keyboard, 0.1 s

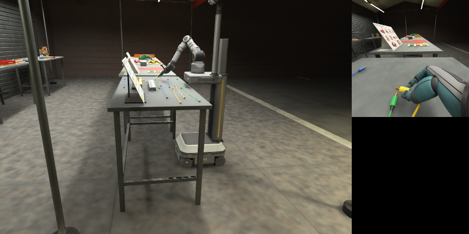R -181 338 2500, -73 68 8, 12 0 99, 2, tips 14 29 105, 13 50 106, 5 38 53. Base. Camera 1203, 1 31 95, 100 -2 0

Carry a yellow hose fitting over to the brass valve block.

> r26 s2 i2 q1 x2
